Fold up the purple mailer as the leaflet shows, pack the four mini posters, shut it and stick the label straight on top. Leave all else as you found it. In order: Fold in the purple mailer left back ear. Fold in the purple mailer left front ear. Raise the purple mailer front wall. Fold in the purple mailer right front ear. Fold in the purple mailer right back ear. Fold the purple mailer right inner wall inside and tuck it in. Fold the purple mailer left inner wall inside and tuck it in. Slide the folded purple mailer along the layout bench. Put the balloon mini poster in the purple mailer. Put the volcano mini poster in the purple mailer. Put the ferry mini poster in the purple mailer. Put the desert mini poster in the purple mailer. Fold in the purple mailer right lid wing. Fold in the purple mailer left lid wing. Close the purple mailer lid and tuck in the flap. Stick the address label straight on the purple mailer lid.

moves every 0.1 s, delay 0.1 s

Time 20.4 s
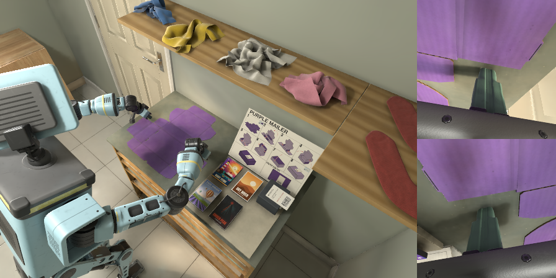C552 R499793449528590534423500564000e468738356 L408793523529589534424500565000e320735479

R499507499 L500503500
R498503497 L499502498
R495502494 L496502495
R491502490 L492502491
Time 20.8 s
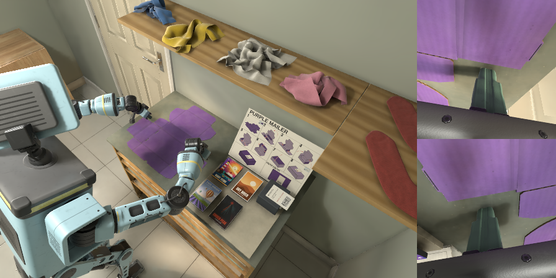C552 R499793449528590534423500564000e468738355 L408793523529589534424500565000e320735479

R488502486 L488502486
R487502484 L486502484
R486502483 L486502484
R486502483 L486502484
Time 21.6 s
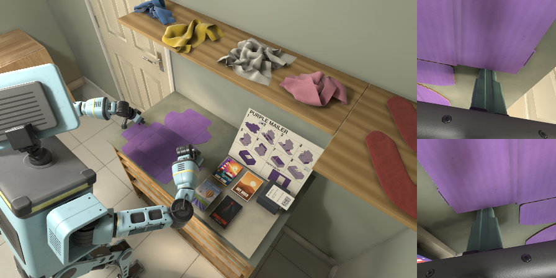C552 R489793437528590534423500564000e472740342 L398793511530589534424500565000e306736481

R482502478e504499481 L482502479e481497501
R481502478e504499482 L481502479
R482502479e503501483 L481502479
R483502479e502501484 L482502480
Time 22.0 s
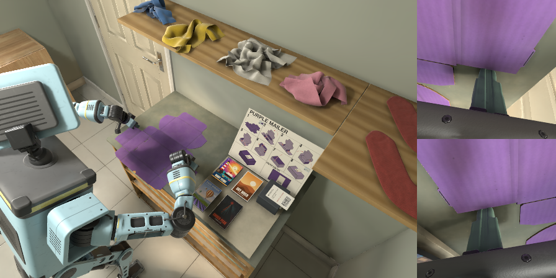C552 R482793428528590534423500564000e474741333 L390793503530589535424500566000e297736481

R484502481 L484502482
R486502483 L486502484
R488502486 L488502486
R490502488 L489502487
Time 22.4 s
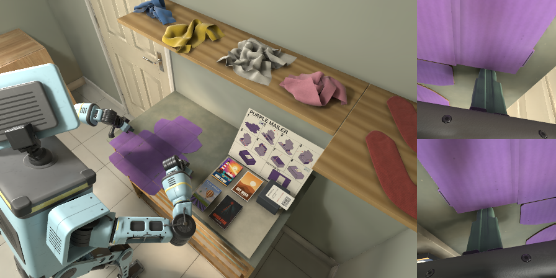C552 R475793421529589534423500564000e475741326 L384793495530589534424500566000e291736480

R492502491 L492502491
R495502494 L495502495
L497502497
R498502498
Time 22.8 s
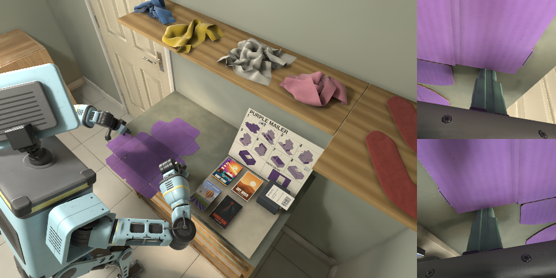C552 R472793417529589534423500564000e475741324 L381793491530589534425500566000e288736480

hold
hold
R500499499 L499501499498499500500
R500496500499500501510 L499501499497497499500
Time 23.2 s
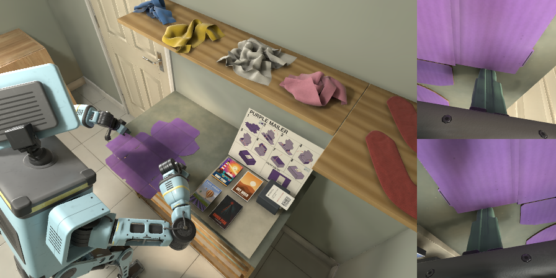C552 R472793417528590534423500564000e475741324 L380793491530589534424500565000e288736480

R501491502499500501508 L500499500495495499500
R501487503499500501506 L500497500492494499500
R498485501 L501494501489491498500
R493485500499500500512 L502492502487489497500
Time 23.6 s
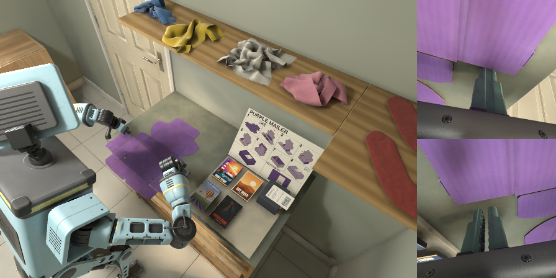C552 R472788417527591533423500564012e476740324 L380793491529592528419508559000e288736480

R486488498499500501500 L502492501487489496500
R479492496499500501507 L501493501487488496500
R477494495499500501500e500498505 L500494501486488497500
R477495495498500501506 L501493501486489497500
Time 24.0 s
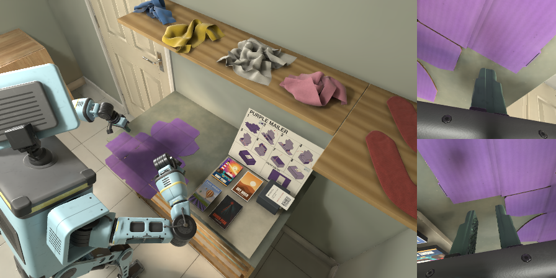C552 R465784416526591531423500564026e476739326 L381789491530594514411523540000e287735480

R477495495 L501493502486489497500
R477496495499500501507 L502494502487488497500e498497501
R477495494499500501500 L502494502487488496500
R477494494498500501507 L502493503487489496500
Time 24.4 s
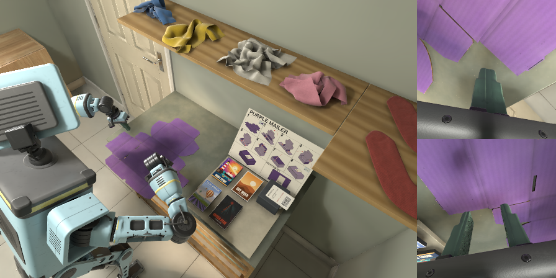C552 R455781413525592530423500564039e476739329 L381786492534594500407533517000e287734480

R477495495 L502494503486489497500
R477495495499500501506 L502495503486488497500
R477495495499500502500 L502495503486488497500
R477495495498500502507 L503495503487489497500
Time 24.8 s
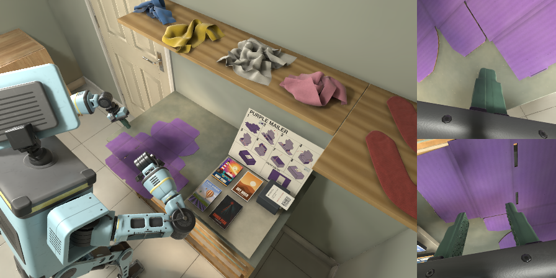C552 R444779411524593528423500564052e475740333 L382784493540591487408539493000e286735480

R477495495e497500514 L503495503487489496500
R477495495499500501507e497499514 L503495504486488496500
R476495495499500501500e496501515 L503495505486488497500
R477495497499500501506e496497517 L504495504487489497500
